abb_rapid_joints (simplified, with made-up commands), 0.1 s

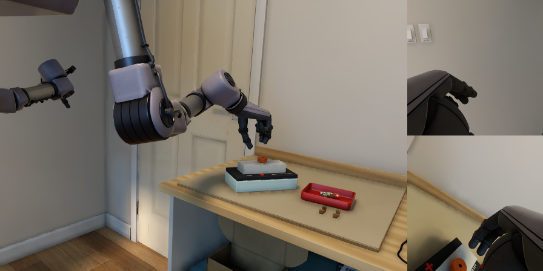R joints -8 15 106 -22 -60 46, 460 -428 952, 18 -18 -97, 79 -56 25, 37, tips 14 21 124, 23 74 125, 5 73 126, -11 41 62, -27 39 55. L joints 1 3 98 -48 -64 103, 517 407 1005, 61 14 -78, -8 -97 -24, 96, tips 15 12 123, 26 -105 124, 5 -106 125, -16 -106 122, -40 -102 103. Torso joints 656. Base. Camera -479 -624 1151, 91 36 -20, 37 -93 5
T_ROB_R: MoveAbsJ [-7.7,14.7,105.9,-22.5,-60.3,46.4], v10, fine, tool0;
T_ROB_R: g_MoveTo 36.7;
T_ROB_R: Set_thumb [14.1,21.4,124.3];
T_ROB_R: Set_index [22.9,73.7,125.0];
T_ROB_R: Set_middle [5.0,72.6,125.5];
T_ROB_R: Set_ring [-11.5,41.2,61.9];
T_ROB_R: Set_little [-27.4,39.0,55.1];
T_ROB_L: MoveAbsJ [1.0,3.4,98.2,-48.2,-63.5,102.5], v10, fine, tool0;
T_ROB_L: g_MoveTo 96.0;
T_ROB_L: Set_thumb [15.0,12.0,123.1];
T_ROB_L: Set_index [25.9,-105.4,124.4];
T_ROB_L: Set_middle [5.0,-106.2,125.3];
T_ROB_L: Set_ring [-16.1,-106.4,121.7];
T_ROB_L: Set_little [-39.7,-102.0,103.2];
Set_torso [655.7];
Set_base [0.0,0.0,0.0];

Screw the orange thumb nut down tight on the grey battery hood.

T_ROB_R: MoveAbsJ [-13.3,10.6,109.6,-36.2,-52.8,50.7], v600, fine, tool0;
T_ROB_R: g_MoveTo 54.2;
T_ROB_R: Set_thumb [15.1,11.5,124.3];
T_ROB_R: Set_index [23.9,83.7,125.0];
T_ROB_R: Set_middle [5.0,82.6,125.5];
T_ROB_R: Set_ring [-11.5,40.5,65.2];
T_ROB_R: Set_little [-27.4,38.0,59.1];
Set_base [0.0,0.1,0.0];
